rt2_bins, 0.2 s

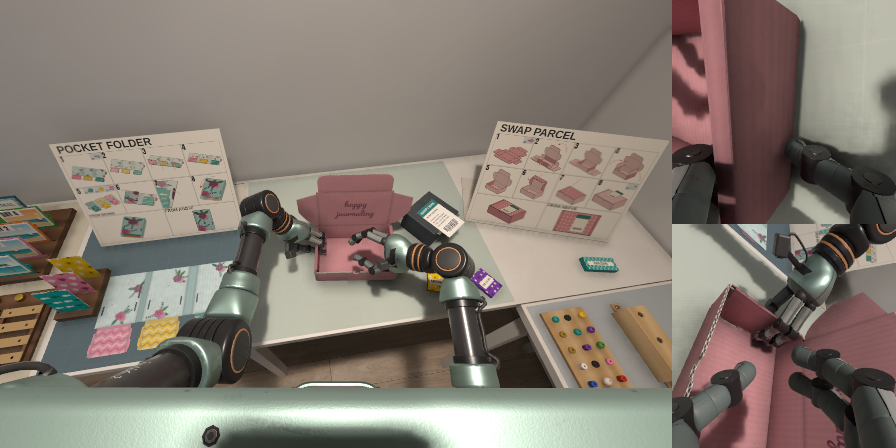R 471 -54 924, 44 76 -48, 64 12 76, 27, tips 0 -31 146, 12 14 146, -12 11 147. L 522 57 816, 0 -51 -86, 0 86 -51, 4, tips 0 8 142, 12 -13 145, -12 -13 145. Base. Head 0 56. Camera 122 0 1546, 56 0 -83, 0 -100 0

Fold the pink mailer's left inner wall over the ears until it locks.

0 123 144 124 152 169 134 218 128 130 128 128 126 128 128 126 128 128 123 128 127 127 128 255 128 128 128 128 128 128 128 128 128 128 128 128 128 128
